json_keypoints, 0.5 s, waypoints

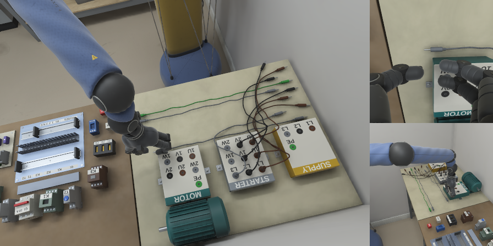R 934 -399 90, 4 5 -100, 17 98 6, 24, tips 0 -24 158, 15 22 160, -15 23 160. Camera 1202 -290 846, -40 4 -92, 31 95 -9
{"arm": {"points": [929.0, -405.1, 209.3, 930.5, -420.4, 88.2, 938.1, -376.9, 90.9], "thumb": [0.0, -24.3, 158.5], "index": [15.2, 22.3, 159.9], "middle": [-15.2, 22.7, 159.9]}}

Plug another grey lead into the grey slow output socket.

{"arm": {"points": [930.6, -406.1, 191.6, 929.2, -427.5, 71.4, 933.2, -383.4, 71.7], "thumb": [0.0, -24.2, 158.5], "index": [15.2, 22.2, 160.0], "middle": [-15.2, 22.5, 159.8]}}
